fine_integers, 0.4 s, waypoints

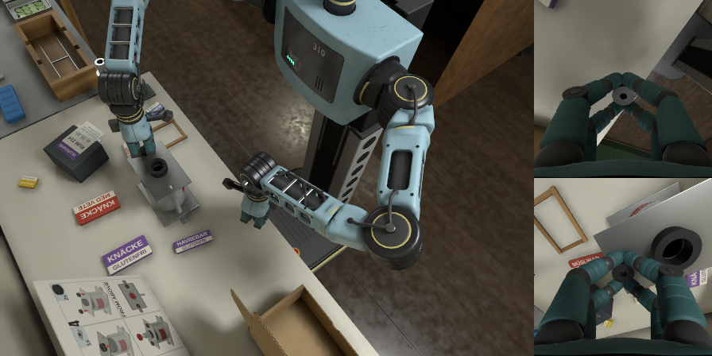R 506 -146 1011, 0 0 -100, 39 92 0, 0, tips 19 -6 131, 19 7 131, -19 7 131, -19 -7 131. L 354 138 916, 0 0 -100, -88 -48 0, 0, tips 19 5 131, 19 -7 131, -19 -5 131, -19 8 131. Base. Camera 611 480 1839, -32 -39 -86, -81 59 3
50584,-14628,101102,-6202,-30781,12,0,1920,-557,13120,1857,681,13100,-1857,737,13089,-1857,-652,13056,35413,13843,91640,27038,-15989,0,0,1909,527,13128,1857,-734,13149,-1857,-533,13093,-1857,793,13086,0,0,0

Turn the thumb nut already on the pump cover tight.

50620,-14651,101138,3966,-31133,31,1347,1890,-1498,13110,1857,1511,13087,-1857,1626,13138,-1857,-1501,13059,35422,13832,91643,27041,-15992,-4,0,1881,147,12961,1857,-37,12871,-1857,-48,12870,-1857,311,12896,0,1,0
